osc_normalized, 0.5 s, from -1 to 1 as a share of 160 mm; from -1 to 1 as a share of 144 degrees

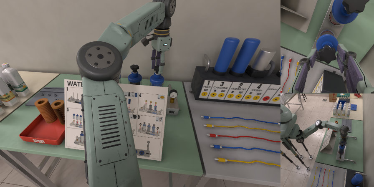R 820 -95 261, 0 0 -100, 96 29 0, 49. Base. Camera 243 -1 545, 79 -1 -61, -1 -100 0

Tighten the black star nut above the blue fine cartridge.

[0.000, 0.002, -0.001, 0.001, 0.000, 0.019, 0.52, 0.000, 0.000, 0.000]
